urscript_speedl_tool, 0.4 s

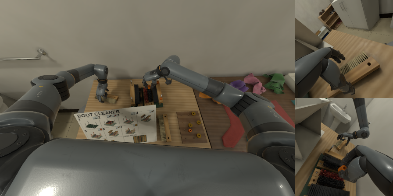R 12 539 400, -3 100 0, -99 -3 15, 9, tips 17 33 123, 25 60 125, 6 58 125, -14 43 56. L -347 693 422, 3 99 10, 28 -10 95, 86, tips 17 5 124, 28 -98 125, 6 -98 125, -13 -40 67. Base. Head 4 60. Camera 741, 0 87 50, 100 0 0

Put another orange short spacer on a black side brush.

speedl(in_tool([-0.100, 0.214, -0.022, -0.01, 0.00, 0.16]), a=5) # right
rq_move(255) # right
set_thumb([0.000, -0.003, 0.000]) # right
set_index([0.000, 0.000, 0.000]) # right
set_middle([0.000, 0.003, 0.001]) # right
set_ring([0.000, 0.000, 0.000]) # right
speedl(in_tool([0.000, 0.000, 0.000, 0.00, 0.00, 0.00]), a=5) # left
rq_move(24) # left
set_thumb([0.000, 0.000, 0.000]) # left
set_index([0.000, 0.000, 0.000]) # left
set_middle([0.000, 0.000, 0.000]) # left
set_ring([0.000, 0.000, 0.000]) # left
set_base([0.000, 0.000, 0.000])
set_head([0.00, 0.00])
